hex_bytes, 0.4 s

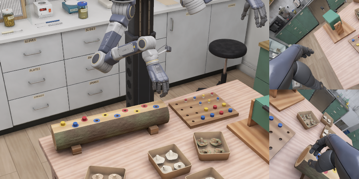R 117 903 1504, 0 100 0, 47 0 -88, 16, tips 15 31 125, 24 62 125, 7 62 125, -10 40 66, -22 39 60. L 582 679 1829, 0 100 0, -47 0 88, 96, tips 15 12 123, 21 -106 124, 4 -106 125, -13 -107 122, -28 -104 102. Base. Camera 1915, 0 51 86, 100 1 0

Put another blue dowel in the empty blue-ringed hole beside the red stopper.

CAC82889980B7F85F0D758008008008008008008008008008008008008008008007FC800802800800800000800800800800800800800800800800800800800800800800800800
